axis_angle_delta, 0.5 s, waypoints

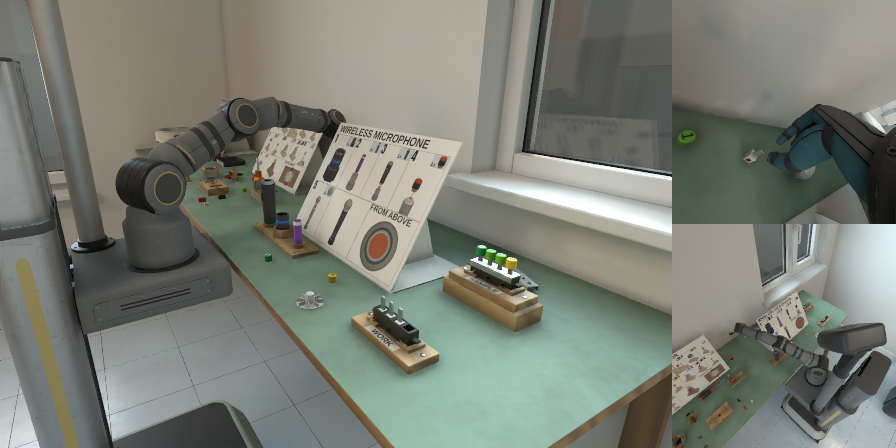R 682 94 71, 5 -4 -100, 75 -66 7, 7, tips 13 25 104, 13 53 105, 5 36 62. Base. Camera -62 -899 379, 50 80 -33, 85 -53 -1

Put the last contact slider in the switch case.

position: 0.4 0.6 -2.9; rotation: 0.21 0.38 0.90 0.1; gripper: 0.2; thumb: 0.0 0.4 0.0; index: 0.0 -0.4 0.0; middle: 0.0 0.0 0.0
base: 0.0 0.0 0.0
